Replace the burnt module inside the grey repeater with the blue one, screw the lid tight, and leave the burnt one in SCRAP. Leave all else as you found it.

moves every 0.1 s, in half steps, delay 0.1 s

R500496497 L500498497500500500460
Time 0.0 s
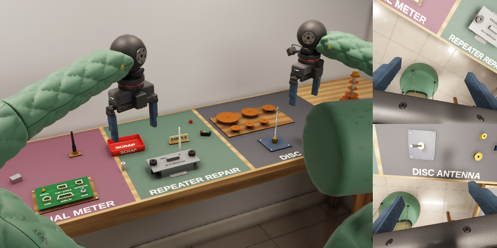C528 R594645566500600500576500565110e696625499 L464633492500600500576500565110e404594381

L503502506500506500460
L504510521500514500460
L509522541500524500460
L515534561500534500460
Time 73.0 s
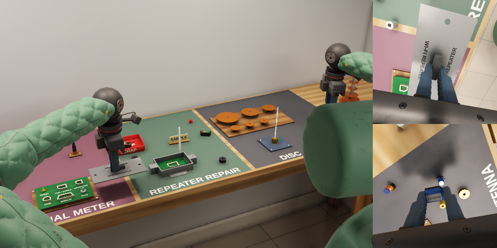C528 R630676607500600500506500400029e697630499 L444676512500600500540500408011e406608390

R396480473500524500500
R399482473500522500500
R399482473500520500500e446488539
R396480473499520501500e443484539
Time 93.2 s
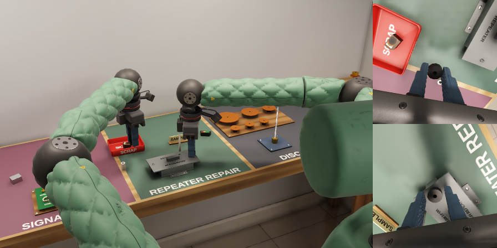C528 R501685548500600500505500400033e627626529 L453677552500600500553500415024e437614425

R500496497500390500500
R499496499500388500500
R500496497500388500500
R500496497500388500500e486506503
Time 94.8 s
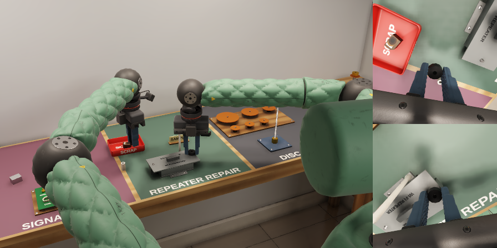C528 R501685548500600500599500487023e627627529 L453677552500600500553500415024e437614425

R500496497500608500500
R499496499500612500500
R499496499500610500500e490504501
R499496499500612500500
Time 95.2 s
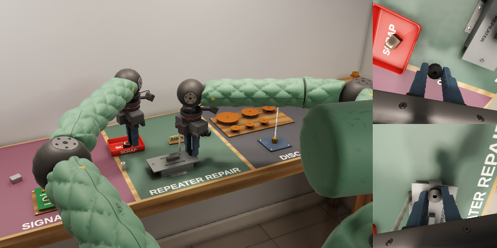C528 R502685548500600500558500419023e627627529 L453677552500600500553500415024e437614425

R499496499500610500500
R499496499500612500500e490502501
R499496499500612500500
R499496499500610500500
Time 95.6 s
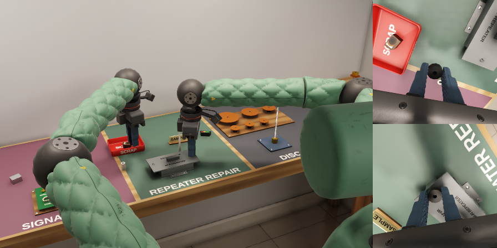C528 R502685548500600500478500402023e627626529 L453677552500600500553500415024e437614425

R499496499500610500500
R499496499500612500500e486502503
R499496499500610500500
R499496499501612499500
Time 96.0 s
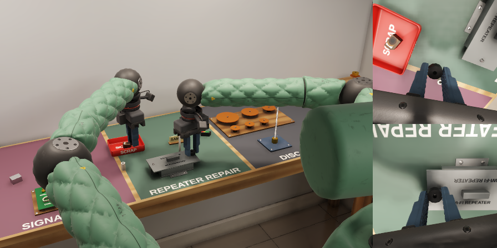C528 R502685548500600499414500450023e627626529 L453677552500600500553500415024e437614425

R499496499501614499500e487500501
R499496499501612499500
R499496499501610499500
R499496499501612499500
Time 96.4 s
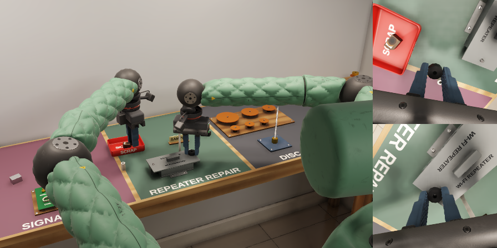C528 R501685548500600500405500530023e627625529 L453677552500600500553500415024e437614425

R499496499500610500500e490502501
R499496499500612500500
R499496499500602500500
R499496499500564500500
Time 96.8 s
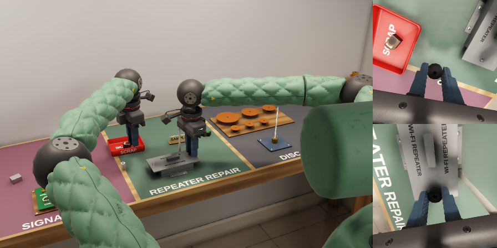C528 R501685548500600500459500591023e627624529 L453677552500600500553500415024e437614425

R500496497500524500500
hold
hold
R500496497500498500510
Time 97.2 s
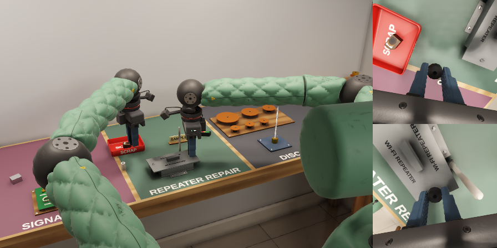C528 R501685548500600500487500599023e627624529 L453677552500600500553500415024e437614425

hold
hold
hold
R499496499500492500500
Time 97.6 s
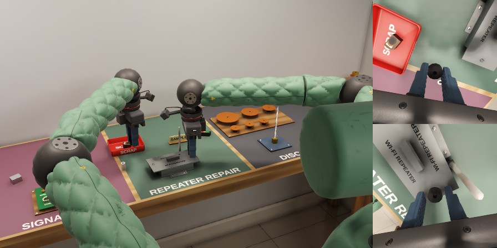C528 R501685548500600500486500599033e627624529 L453677552500600500553500415024e437614425

R499498499500454500500
R500498497500412500500e486506503
R500496497500394500500
R500494497500390500500
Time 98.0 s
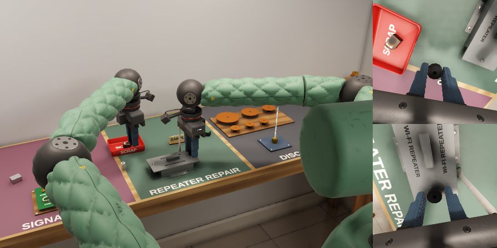C528 R501685548500600500445500584033e627625529 L453677552500600500553500415024e437614425

R500498497500390500500e490508501
R500496497501388501500
R500496497501390501500
R500496497500390500500
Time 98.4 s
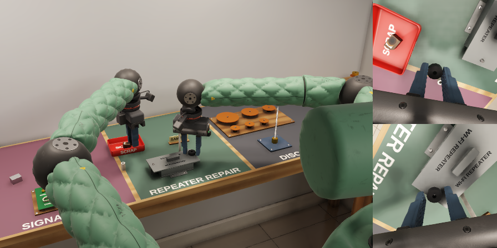C528 R501685548500600500401500516033e627625529 L453677552500600500553500415024e437614425

R500496497500388500500e486508503
R500496497500388500500
R500496497500388500500
R500498497500390500500e490506501
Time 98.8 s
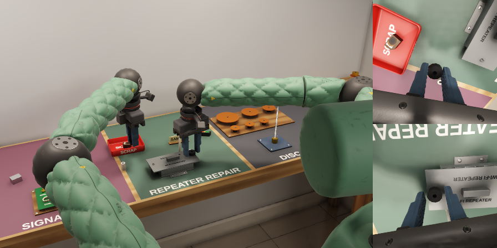C528 R501685548500600500422500438033e627626529 L453677552500600500553500415024e437614425

R499496499501388501500
R500494497501388501500
R500496497500388500500
R500498497500388500500e486508503
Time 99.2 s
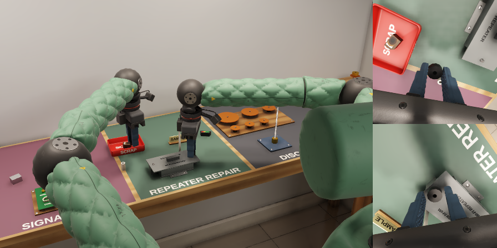C528 R501685548500600500495500400033e627626529 L453677552500600500553500415024e437614425

R500496497500390500500
R500496497500388500500
R500498497500390500500
R500496497500390500500e490506501
